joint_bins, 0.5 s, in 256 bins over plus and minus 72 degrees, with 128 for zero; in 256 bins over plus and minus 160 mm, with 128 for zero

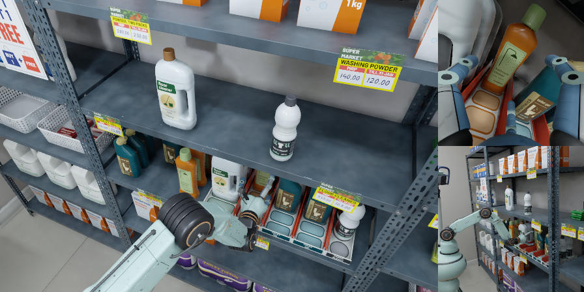R joints 24 55 94 -32 -65 105, 721 -204 140, 100 8 -5, 8 -100 0, 125, tips 0 -69 147, 61 36 147, -61 36 147. Torso joints 313. Base. Camera -40 -375 1071, 66 30 -69, 41 -91 0

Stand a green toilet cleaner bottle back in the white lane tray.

117 117 158 145 117 114 223 128 128 128 128 128 128 128 128 128 128 128 128 128
